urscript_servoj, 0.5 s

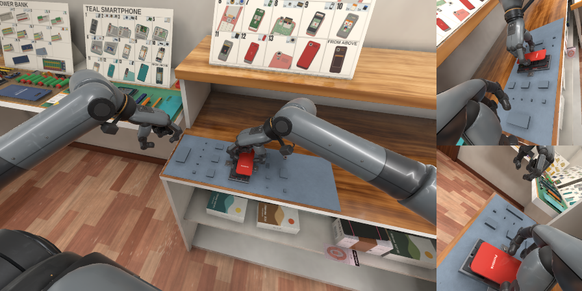R joints 69 33 -65 94 89 -59 -22, 531 106 34, 0 -1 -100, -2 100 -1, 26, tips 17 18 108, 27 75 109, 6 45 64, -14 43 56. L joints -22 71 29 136 86 -70 -6, 431 340 108, 0 0 -100, -81 59 1, 25, tips 17 -18 108, 27 -75 109, 6 -44 75, -13 -40 67. Torso joints 531. Base. Camera 125 32 505, 65 27 -71, 39 -92 0
servoj([1.2011, 0.5692, -1.1350, 1.6479, 1.5470, -1.0226, -0.3876]) # right
rq_move(187) # right
set_thumb([0.017, 0.018, 0.108]) # right
set_index([0.027, 0.075, 0.109]) # right
set_middle([0.006, 0.045, 0.064]) # right
set_ring([-0.014, 0.043, 0.056]) # right
servoj([-0.3824, 1.2357, 0.5010, 2.3656, 1.5076, -1.2235, -0.1045]) # left
rq_move(190) # left
set_thumb([0.017, -0.018, 0.108]) # left
set_index([0.027, -0.075, 0.109]) # left
set_middle([0.006, -0.044, 0.075]) # left
set_ring([-0.013, -0.040, 0.067]) # left
set_torso([0.531])
set_base([0.000, 0.000, 0.0000])

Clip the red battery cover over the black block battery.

servoj([1.2007, 0.5361, -1.1494, 1.6262, 1.5212, -1.0052, -0.3714]) # right
rq_move(228) # right
set_thumb([0.018, 0.025, 0.107]) # right
set_index([0.027, 0.068, 0.107]) # right
set_ring([-0.013, 0.043, 0.056]) # right
servoj([-0.3826, 1.2348, 0.5012, 2.3649, 1.5085, -1.2233, -0.1058]) # left
set_index([0.026, -0.075, 0.109]) # left
set_middle([0.006, -0.044, 0.074]) # left
set_ring([-0.013, -0.040, 0.066]) # left
set_base([0.000, 0.000, -0.0002])
